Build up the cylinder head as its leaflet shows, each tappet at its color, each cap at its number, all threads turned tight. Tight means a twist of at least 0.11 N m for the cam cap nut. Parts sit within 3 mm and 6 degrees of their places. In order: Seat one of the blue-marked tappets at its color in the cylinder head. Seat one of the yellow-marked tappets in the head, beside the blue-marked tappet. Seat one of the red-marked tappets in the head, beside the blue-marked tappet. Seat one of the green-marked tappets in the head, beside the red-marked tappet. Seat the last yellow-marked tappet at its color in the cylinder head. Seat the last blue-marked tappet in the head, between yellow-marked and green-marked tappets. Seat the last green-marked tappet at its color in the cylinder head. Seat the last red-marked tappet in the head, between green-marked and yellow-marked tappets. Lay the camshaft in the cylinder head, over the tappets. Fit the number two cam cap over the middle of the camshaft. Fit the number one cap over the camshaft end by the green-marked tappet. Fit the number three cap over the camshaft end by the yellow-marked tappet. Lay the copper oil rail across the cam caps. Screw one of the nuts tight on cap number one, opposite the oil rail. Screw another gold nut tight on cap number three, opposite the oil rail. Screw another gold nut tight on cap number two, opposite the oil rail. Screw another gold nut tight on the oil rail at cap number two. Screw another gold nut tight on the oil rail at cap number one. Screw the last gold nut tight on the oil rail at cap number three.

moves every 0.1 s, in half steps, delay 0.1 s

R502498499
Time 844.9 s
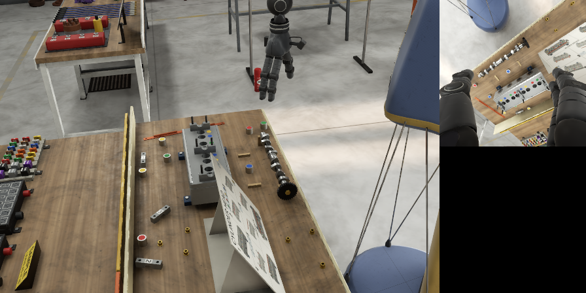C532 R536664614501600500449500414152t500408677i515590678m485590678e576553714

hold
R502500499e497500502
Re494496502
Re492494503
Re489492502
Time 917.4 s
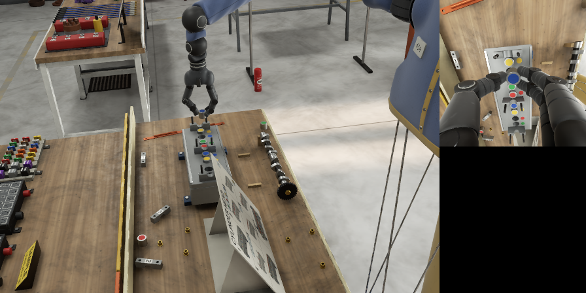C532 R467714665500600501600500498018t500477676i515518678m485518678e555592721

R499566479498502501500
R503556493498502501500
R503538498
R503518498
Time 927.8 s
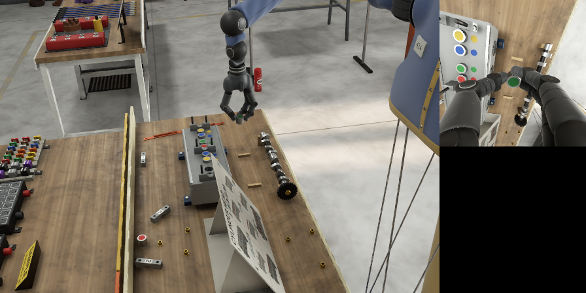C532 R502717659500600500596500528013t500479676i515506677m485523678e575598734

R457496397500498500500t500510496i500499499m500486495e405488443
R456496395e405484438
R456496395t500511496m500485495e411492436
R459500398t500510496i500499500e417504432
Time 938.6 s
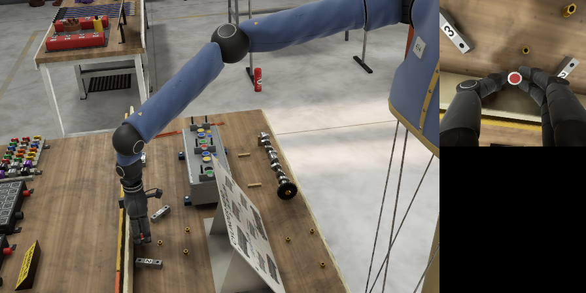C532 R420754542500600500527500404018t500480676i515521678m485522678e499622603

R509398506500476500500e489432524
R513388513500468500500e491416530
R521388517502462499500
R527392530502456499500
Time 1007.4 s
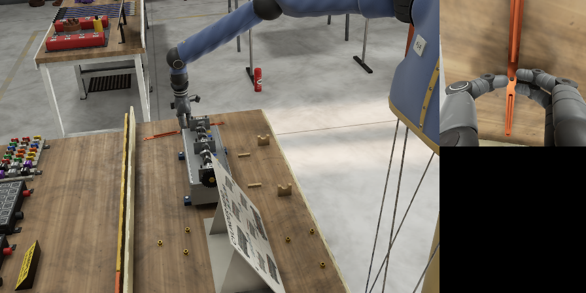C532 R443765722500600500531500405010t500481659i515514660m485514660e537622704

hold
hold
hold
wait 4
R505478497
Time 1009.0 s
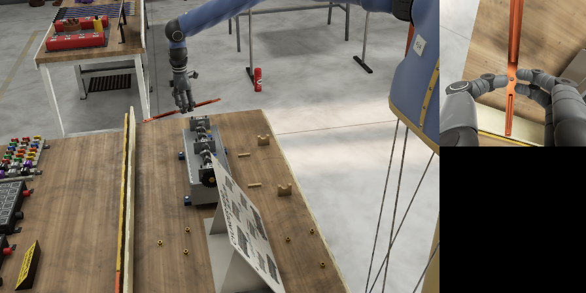C532 R444734716499600500553500415010t500481659i515514660m485514661e546605714

R519418423501460497500
R522434409501458497500
R524452401499456498500
R525468395499454498500
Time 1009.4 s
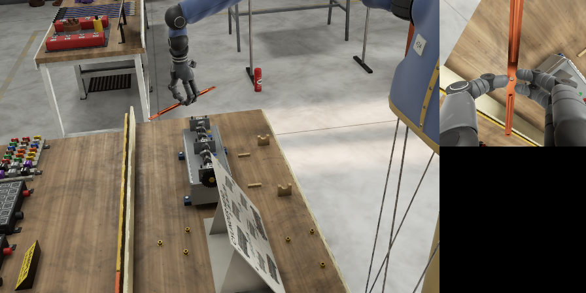C532 R448719700499600501576501435010t500481659i515514660m485514661e550595718

R525478393499454498500e484486487
R527488387499454498500
R526492390499456498500
R529498390499458498500
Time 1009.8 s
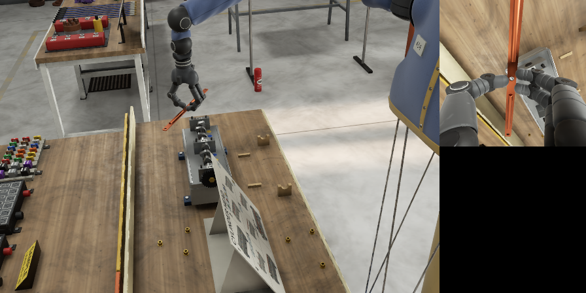C532 R453715677499600500593501464010t500481659i515514660m485514661e549591717

R526498390499458498500e467494471
R526498390500462500500
R525496393500466500500
R526500402499470498500
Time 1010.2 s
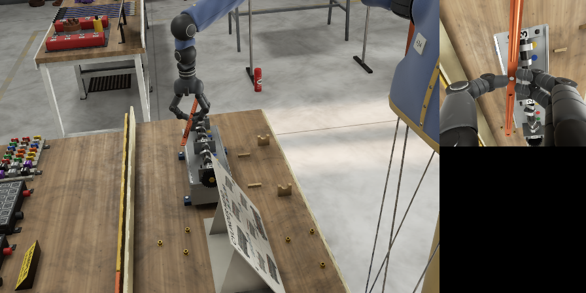C532 R459716653499600501600501493010t500481659i515514660m485514661e543590712

R522500409497474499500e469500468
R519502423497482499500i500495498m500493495
R516504440500486500500
R510510460500492500500
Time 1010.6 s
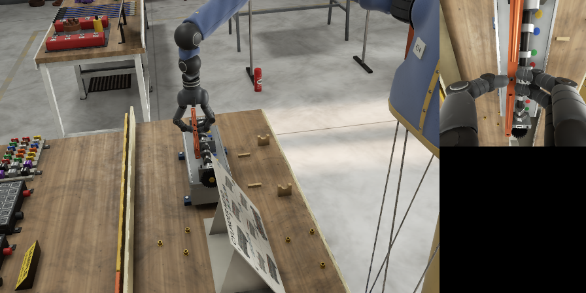C532 R463717635500600500599500511010t500481660i515514661m485514661e536590705

R507518478
R505512492
hold
hold
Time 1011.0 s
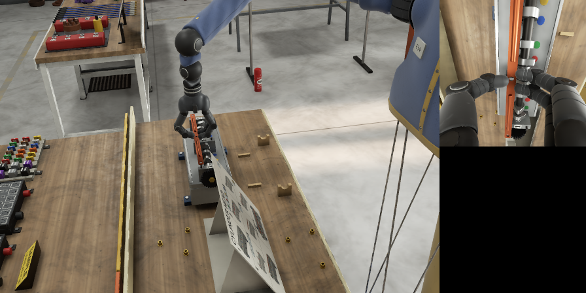C532 R464721631500600500599500513010t500481660i515514661m485514660e533591702

R503494498500498500500
hold
hold
hold
R502498499
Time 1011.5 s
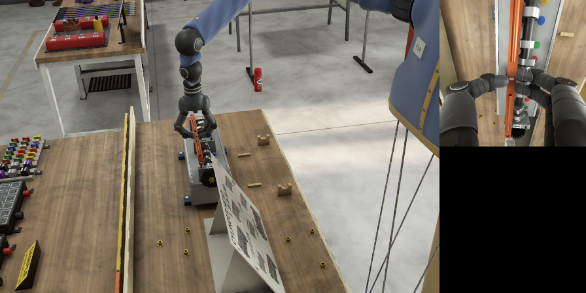C532 R464720631500600500599500514010t500481660i515514661m485514660e533592702

R500500500
R500504500503500501500
R502504499
R503504498
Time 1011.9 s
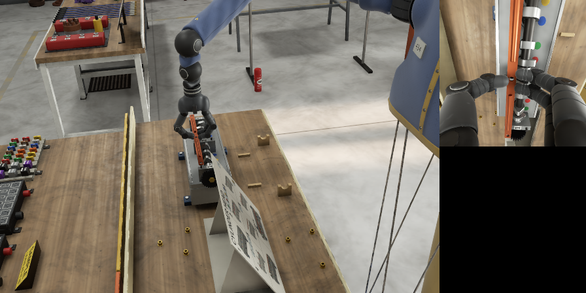C532 R463721632500600501599500514010t500481660i515514661m485514660e533592702

R503504498
R503504498
R503506498
R502508499
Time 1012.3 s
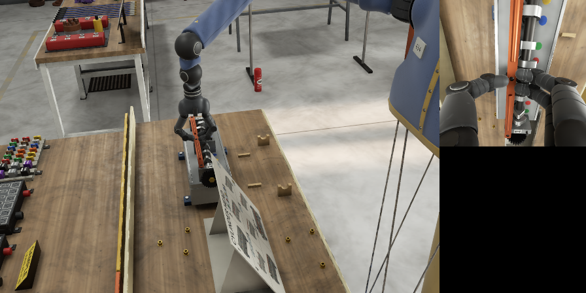C532 R463723632500600501599500514010t500481660i515514661m485514660e532593701

R502508499
R503506498
R503494498
hold
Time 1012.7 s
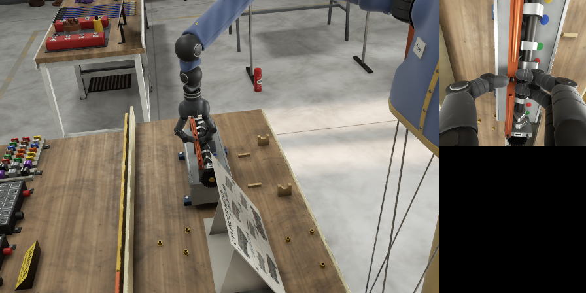C532 R463725632500600501599500514010t500481659i515514661m485514660e532594701

hold
hold
hold
R503496498
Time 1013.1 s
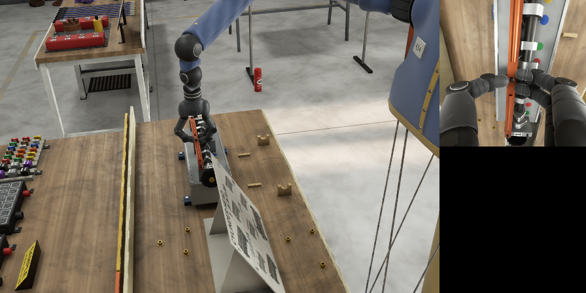C532 R463725632500600501599500514010t500481659i515514661m485514660e532594701

Rt500505497i500497499m500496498
R503494498t500501500i500499500m500499500
R503492498t500499500i500501500m500501500
R503490498t500497500i500503500m500503500
R502490499t500495500i500505500m500505500
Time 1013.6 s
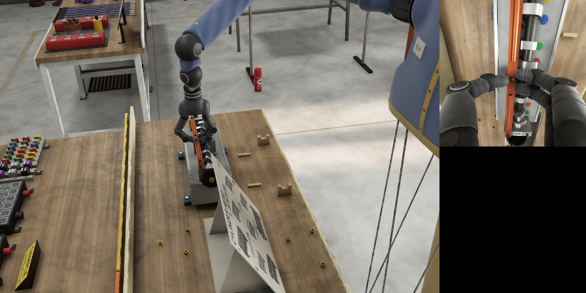C532 R463725632500600501599500514010t500481660i515514661m485514660e532594701

Ri500506500m500505500
Rt500499499i500504499m500504500
hold
R503496498
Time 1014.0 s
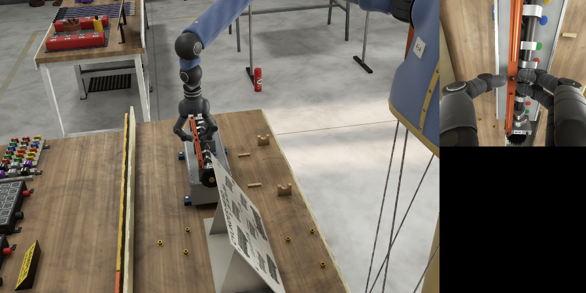C532 R463724632500600501599500514020t500477659i515520661m485519660e532593701

hold
hold
R503496498
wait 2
R502476496t500504500i500498500m500497500
R503454491498500501500t500503499i500499499m500499499
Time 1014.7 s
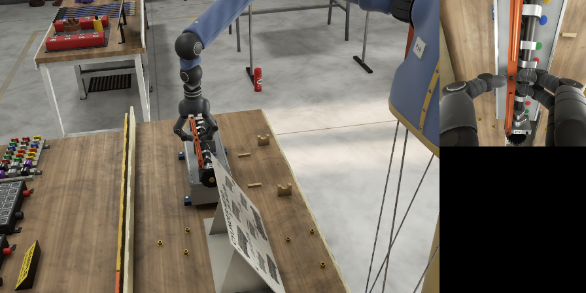C532 R464723631500600501599500514020t500477659i515521660m485521660e533593701

R508448464t500505498i500497499m500497499
R513456432t500501500i500499500m500499500
R515470409t500503499i500498499m500497499e463490455
R514484400499500498500t500505498i500496498m500495498e457490445
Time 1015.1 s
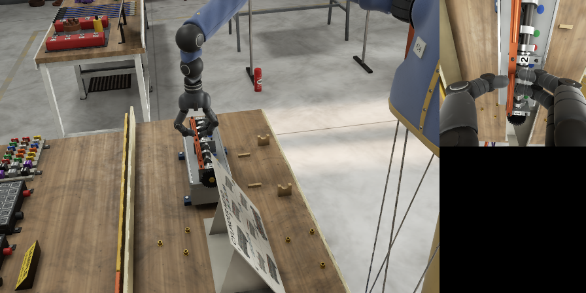C532 R465714622499600500599501514014t500482658i515518659m485518660e531590700

R514492398t500499500i500499500m500499500
R514494398t500497501i500500501m500501501
R518498403500502500500t500497502i500501502
R518498403i500501501
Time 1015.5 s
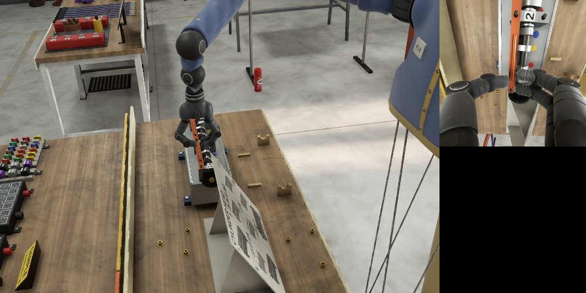C532 R468713600500600500599500514012t500482658i515517659m485516659e522589688

R516502411e463506440
R514506426
R510508446
R507512467
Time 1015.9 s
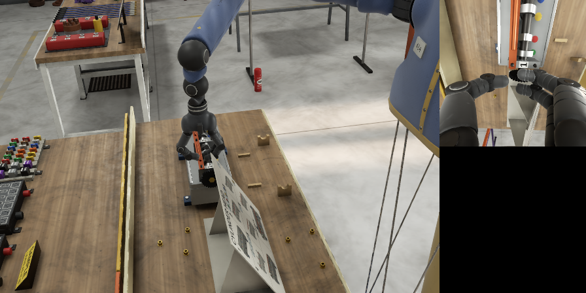C532 R470714583500600500599500513013t500481659i515517660m485517660e514589675

R503506483
R503500493
hold
hold
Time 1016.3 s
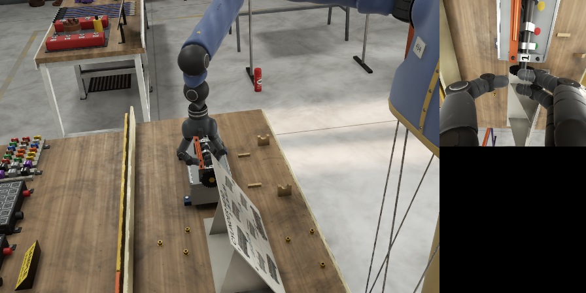C532 R471716580500600500599500513013t500481659i515517660m485517660e512591671

R505496490
R505496482
R504498481
R503498483
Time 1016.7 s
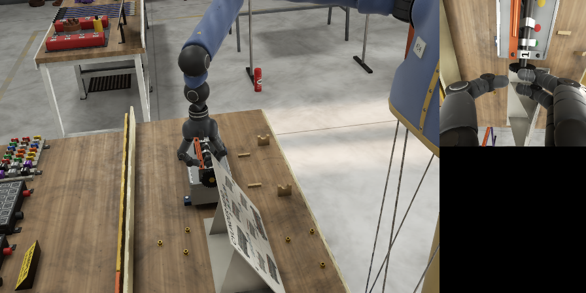C532 R471716577500600500599500513013t500481659i515517660m485517660e512591670

R505496485
R505496485
R505496485m500501501
R505496485
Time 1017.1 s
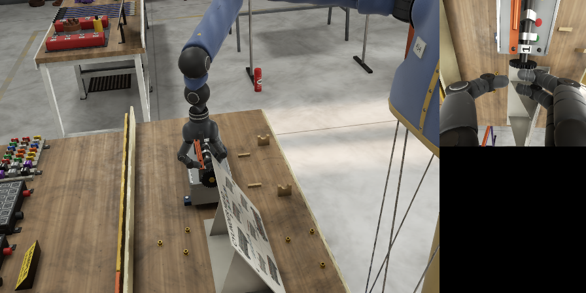C532 R471716575500600500599500513013t500481659i515517660m485517660e510592668

R503496483
R503498483
R505498485
R506496487
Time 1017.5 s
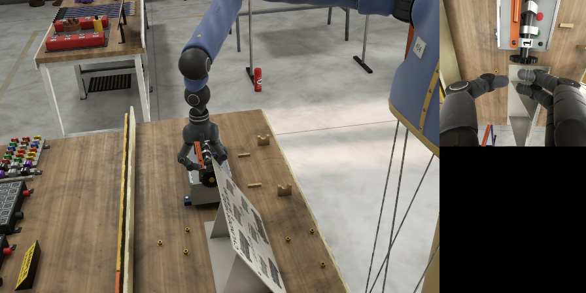C532 R472716571500600500599500513014t500481659i515517660m485517660e509592665

R503496491
R503498498m500501500
R501498509
R500498519
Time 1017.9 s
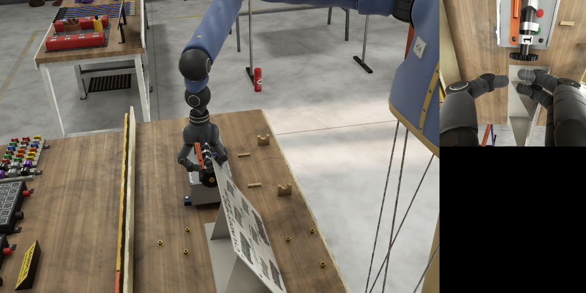C532 R472716570500600500599500513014t500481659i515517660m485518661e509592664

R500496514m500500499
hold
Rm500499500
R503498498
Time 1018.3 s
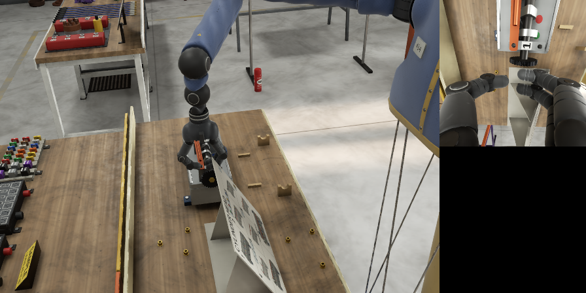C532 R471715573500600500599500513014t500481659i515517660m485518660e510592667

hold
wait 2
R502498499
hold
hold
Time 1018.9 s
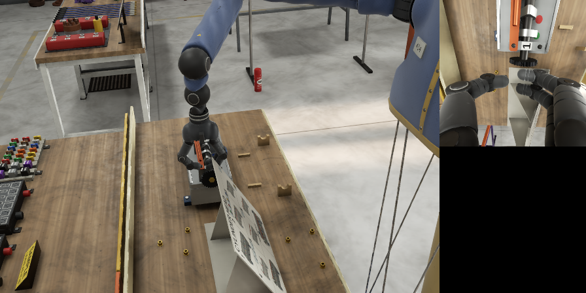C532 R471716573500600500599500513013t500481659i515517660m485517660e510592667

hold
R503476498500498500500t500491500i500508500m500509500e501468497
R503450498500496500500i500509500e502434492
R500422493500490500500e505434497
R498410487500484500500
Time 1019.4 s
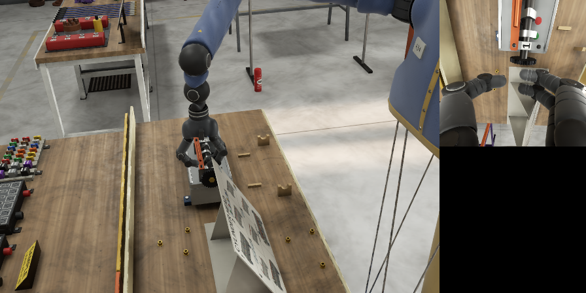C532 R471711573500600500599500514026t500475659i515523660m485523660e510585666

R490412466500480500500e496468479
R482426443502474499500
R472456420502470499500
R465484406500468500500
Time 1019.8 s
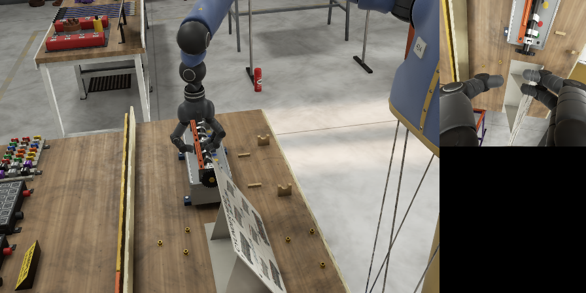C532 R469693567500600500596500529031t500472659i515526660m485526660e509575661

R464500401500468500500
R464508404501466502500
R471530416501464502500
R475554428499462503500e479530416
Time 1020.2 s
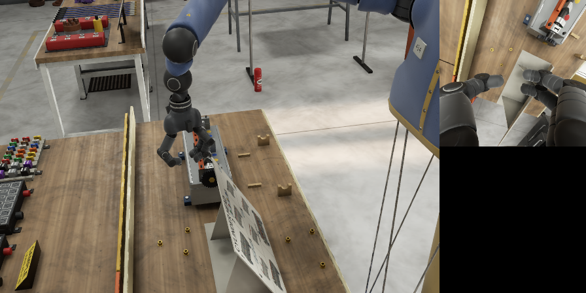C532 R461693546501600500585499552031t500472659i515526660m485526660e503574640

R481576445498464501500e483538430
R485590459498464501500
R490598471499464503500
R495600477499464503500
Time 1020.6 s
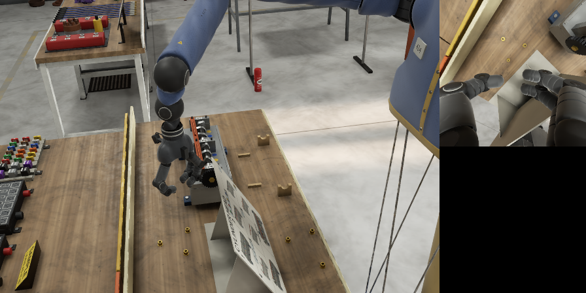C532 R456708534501600500568499574031t500472659i515526660m485526660e499581624

R497602485499466503500
R498600489499468503500
R498602494499472503500
R501598494498474501500
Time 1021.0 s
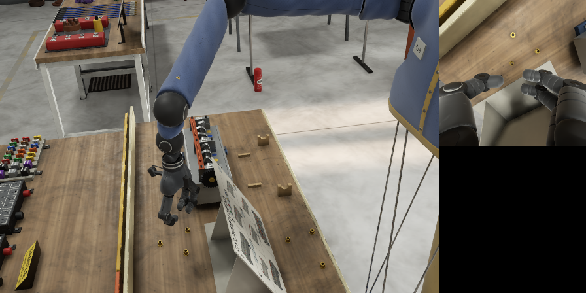C532 R454731530501600501546499589031t500472659i515526660m485526660e497594615

R503590498498478501500e499556472
R502576499499484503500e500544471
R502556499499490503500e501538480
R503540501
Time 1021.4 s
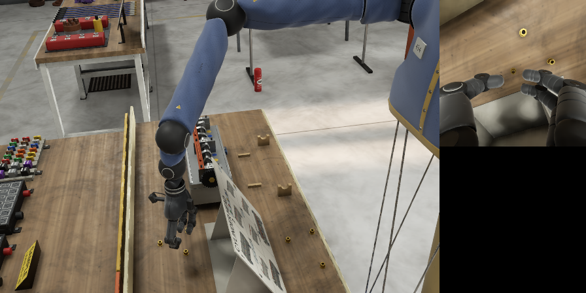C532 R453750528500600500531500595031t500472659i515526660m485526660e497604609

R503520501498498501500
hold
R503498498
hold
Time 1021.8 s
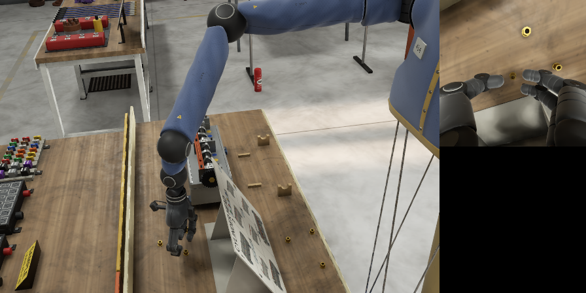C532 R454756529500600500529500596031t500472659i515526660m485526660e497608609

hold
R502496499
hold
hold
R504510502500510500500t500506500i500496500m500496500
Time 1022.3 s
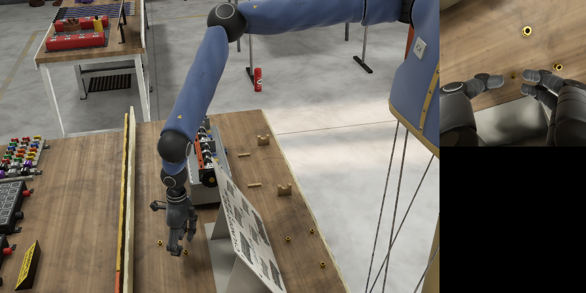C532 R454756529500600500529500596031t500472659i515526660m485526660e497608608

R503522505500520500500t500507500i500495500m500495500
R503526505500522500500i500495500m500495500
R503520501501520502500t500503500i500495500m500495500
R503516501501514502500t500502500i500495500m500495500
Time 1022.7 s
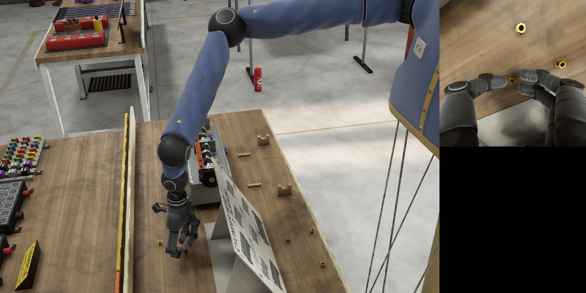C532 R454761530500600500541500591020t500479659i515521660m485521660e498612609

R503510501t500502500i500495500m500495500
R503504501500500500500t500503500i500495500m500495500
R502502499t500504500i500495500m500495500
Rt500504500i500495500m500495500
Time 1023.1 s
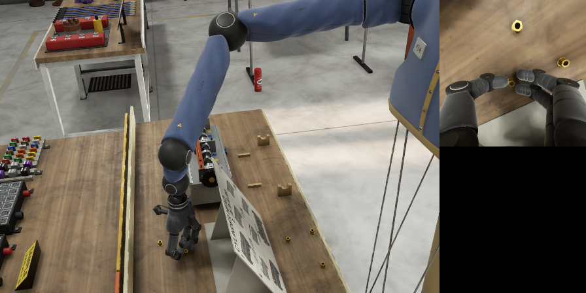C532 R454763530500600500545500589011t500481659i515516660m485515660e498615609

R503498498t500504500i500495500m500495500
Rt500504500i500495500m500495500
Rt500499499i500495500m500500499
Rt500501498i500500499m500498498
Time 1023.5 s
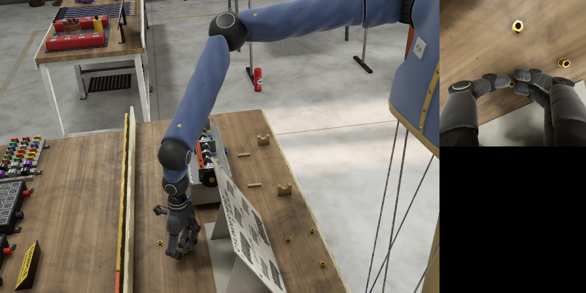C532 R454763530500600500545500589004t500484660i515510660m485512661e498615609

Rt500504497i500499498m500496497
Rt500506497i500498498m500494498
Rt500506497
Rt500507497i500498499m500493497
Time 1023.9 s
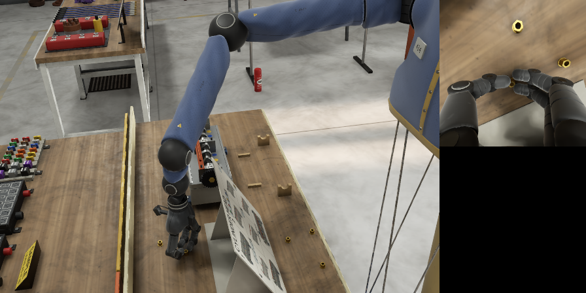C532 R454764530500600500545500589003t500484659i515508658m485513661e498615609

hold
R502494499i500499500m500492496
R502476499i500499500
R503450501500496500500
